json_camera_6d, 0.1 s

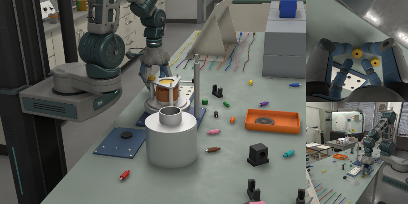R 12 -60 1537, 4 92 38, 52 -35 78, 35, tips 0 -27 157, 27 0 157, 0 27 157, -27 0 157. Base. Camera 567, -4 -92 -39
{"arm": {"position": [0.012, -0.060, 1.537], "rotation": [-0.854, -0.165, 0.494, 0.519, -0.346, 0.781], "gripper": 0.035, "thumb": [0.000, -0.027, 0.157], "index": [0.027, 0.000, 0.157], "middle": [0.000, 0.027, 0.157], "ring": [-0.027, 0.000, 0.157]}, "base": [0.000, 0.000, 0.000]}

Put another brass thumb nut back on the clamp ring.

{"arm": {"position": [0.012, -0.051, 1.540], "rotation": [-0.853, -0.165, 0.495, 0.520, -0.348, 0.780], "gripper": 0.035, "thumb": [0.000, -0.027, 0.157], "index": [0.027, 0.000, 0.157], "middle": [0.000, 0.028, 0.157], "ring": [-0.026, 0.000, 0.157]}, "base": [0.000, 0.000, 0.000]}
